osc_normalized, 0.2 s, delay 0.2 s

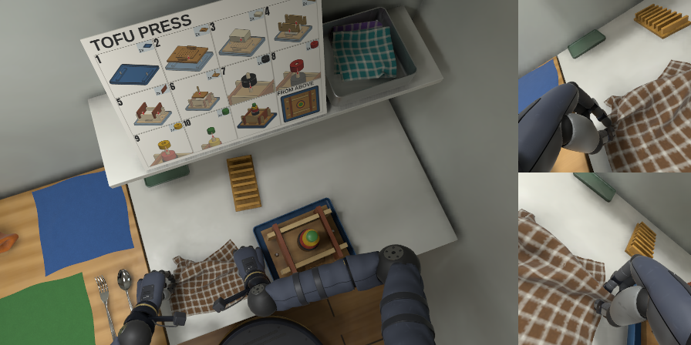R 444 -74 21, 2 5 -100, 100 -9 2, 0, tips 15 39 123, 16 54 125, 7 44 66, -10 42 59, -21 41 53. L 467 124 40, -1 -24 -97, -98 19 -3, 0, tips 16 -39 123, 16 -55 124, 7 -44 65, -10 -42 58, -21 -41 53. Base. Camera 350 -78 1180, 27 -12 -96, -38 -92 1

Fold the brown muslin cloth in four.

[0.000, 0.000, 0.048, 0.000, 0.000, 0.000, 1.00, 0.000, 0.000, 0.000, 0.000, 0.000, 0.000, 0.000, 0.000, 0.000, 0.000, 0.000, 0.000, 0.000, 0.000, 0.000, 0.004, 0.006, 0.025, 0.000, 0.000, 0.000, 1.00, 0.000, 0.000, 0.000, 0.000, 0.000, 0.000, 0.000, 0.000, 0.000, 0.000, 0.000, 0.000, 0.000, 0.000, 0.000, 0.000, 0.000, 0.000]
